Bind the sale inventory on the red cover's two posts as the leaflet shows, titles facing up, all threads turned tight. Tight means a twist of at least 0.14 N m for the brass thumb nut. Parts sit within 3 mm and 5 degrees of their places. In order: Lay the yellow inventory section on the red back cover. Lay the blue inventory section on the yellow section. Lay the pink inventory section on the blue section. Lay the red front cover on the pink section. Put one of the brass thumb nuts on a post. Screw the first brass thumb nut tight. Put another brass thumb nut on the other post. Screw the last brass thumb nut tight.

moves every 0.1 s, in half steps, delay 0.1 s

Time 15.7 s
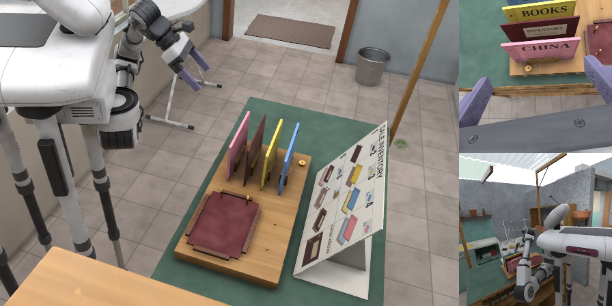C541 R486650501566574488483499401110e417671564

hold
Re512502501
Re532508503
Re549518507
R502500498500500500460e549510503
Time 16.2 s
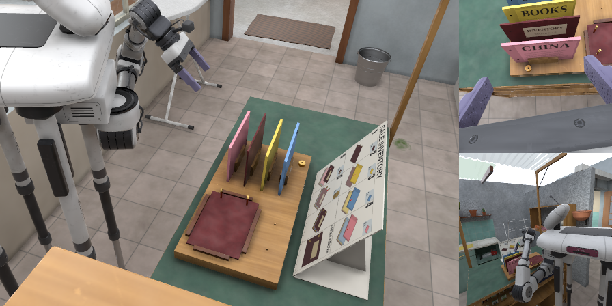C541 R486651501566574488483499401110e419672565

R500504484501498506460e518484500
R500512464501494512460e502454496
R503520433500490522460e510410485
R504526407501488530466e531378473
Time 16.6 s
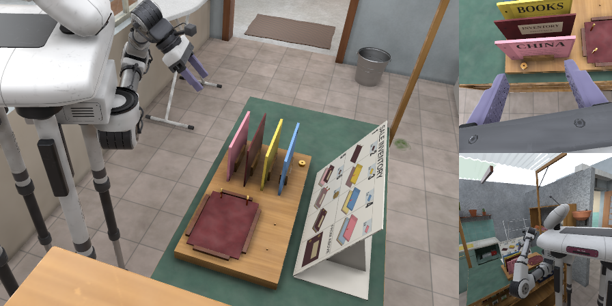C541 R487652496562577490486498401060e425669565

R505532389502486536500e548358457
R506534381502484538500e581364443
R506532379500484540500e630390430
R503530377500484540500e656418417
